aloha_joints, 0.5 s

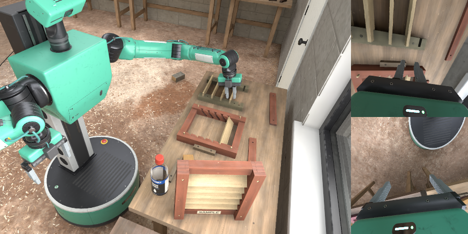R joints 102 84 -76 144 111 -104 62, 313 -338 205, 0 0 -100, 0 100 0, 110. L joints 60 58 -46 90 67 -95 -61, 658 467 103, 24 3 -97, 96 12 24, 26. Torso joints 449. Base. Camera 866 -566 859, -34 66 -67, 87 48 4
[1.045, 1.015, -0.801, 1.564, 1.166, -1.651, -1.066, 0.24, 1.774, 1.473, -1.335, 2.511, 1.942, -1.807, 1.085, 1.00, 0.449, 0.000, 0.000, 0.000]

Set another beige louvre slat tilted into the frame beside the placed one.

[1.115, 1.042, -0.808, 1.238, 1.227, -1.782, -1.381, 0.23, 1.774, 1.473, -1.335, 2.511, 1.942, -1.808, 1.085, 1.00, 0.449, 0.000, 0.000, 0.000]
